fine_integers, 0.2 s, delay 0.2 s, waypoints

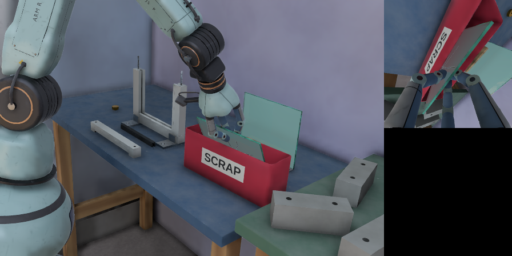R 405 -137 148, 44 15 -89, 84 28 46, 0, tips 0 -11 146, 5 3 145, -6 3 146. Base. Camera -85 -907 512, 42 83 -36, 90 -43 5
40466,-13686,14795,16424,22764,5625,0,0,-1075,14607,507,313,14524,-605,296,14606,0,0,0

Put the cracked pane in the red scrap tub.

38982,-14277,14015,15855,21989,6738,0,0,-876,14457,260,116,14326,-455,113,14464,0,-1,0
